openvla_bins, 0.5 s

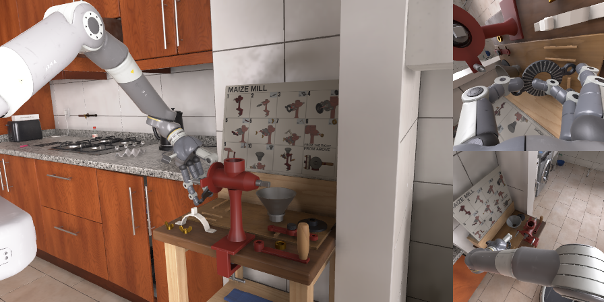R -40 98 997, 63 75 -20, -42 55 72, 15, tips 0 -21 159, 30 99 174, 0 17 162, -30 96 176. Base. Camera 389, -4 -98 -18

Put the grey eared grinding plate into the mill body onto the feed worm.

120 125 120 148 165 95 1 128 128 128 128 128 128 128 128 128 128 128 128 128 128 128
